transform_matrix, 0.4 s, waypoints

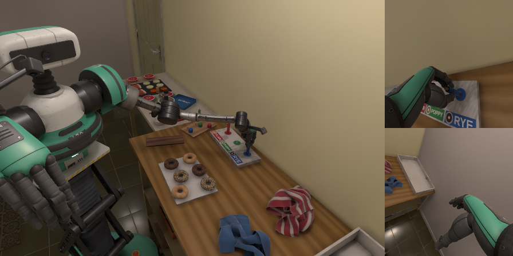R 448 -263 537, 0 0 -100, 100 0 0, 96, tips 15 -12 123, 21 106 124, 4 106 125, -13 107 122, -28 104 102. L 511 624 91, -1 2 -100, -7 -100 -2, 8, tips 15 -36 123, 24 -61 125, 6 -58 124, -10 -40 64, -21 -39 58. Base. Camera 785 -367 841, -44 71 -55, 85 53 0
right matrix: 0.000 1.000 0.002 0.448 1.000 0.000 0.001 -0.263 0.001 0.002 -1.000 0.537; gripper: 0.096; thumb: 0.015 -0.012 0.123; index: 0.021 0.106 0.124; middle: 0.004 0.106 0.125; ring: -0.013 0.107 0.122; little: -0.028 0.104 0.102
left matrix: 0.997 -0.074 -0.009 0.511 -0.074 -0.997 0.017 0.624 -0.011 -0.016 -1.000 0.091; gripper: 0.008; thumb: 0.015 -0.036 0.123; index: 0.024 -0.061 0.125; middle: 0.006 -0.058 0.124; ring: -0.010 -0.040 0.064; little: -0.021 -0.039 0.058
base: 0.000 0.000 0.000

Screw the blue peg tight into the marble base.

right matrix: 0.000 1.000 0.003 0.448 1.000 0.000 0.001 -0.262 0.001 0.003 -1.000 0.537
left matrix: 0.603 -0.798 -0.006 0.513 -0.798 -0.603 0.015 0.625 -0.016 -0.004 -1.000 0.092; gripper: 0.000; thumb: 0.016 -0.048 0.120; index: 0.022 -0.054 0.123; middle: 0.006 -0.052 0.123; ring: -0.010 -0.040 0.060; little: -0.020 -0.039 0.054
